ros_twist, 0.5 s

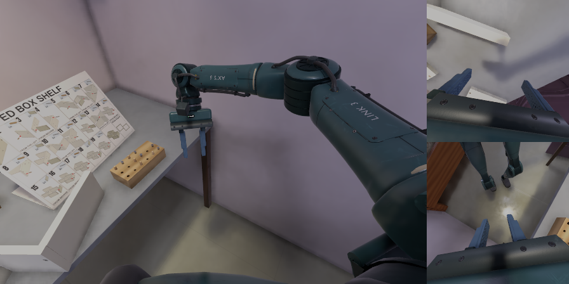R 504 -132 174, -45 10 -89, 20 98 1, 40. L 348 719 165, 5 15 -99, -96 29 -1, 110. Base. Head -22 42. Camera 107 -32 578, 69 -28 -67, -37 -93 0

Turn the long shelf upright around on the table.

right_twist: {linear: {x: 0.000, y: 0.000, z: 0.000}, angular: {x: 0.00, y: 0.00, z: 0.00}}
right_gripper: {position: 0.040}
left_twist: {linear: {x: 0.000, y: 0.000, z: 0.000}, angular: {x: 0.00, y: 0.00, z: 0.00}}
left_gripper: {position: 0.110}
cmd_vel: {linear: {x: 0.020, y: -0.033}, angular: {z: 0.030}}
head: {pan: 0.00, tilt: 0.00}
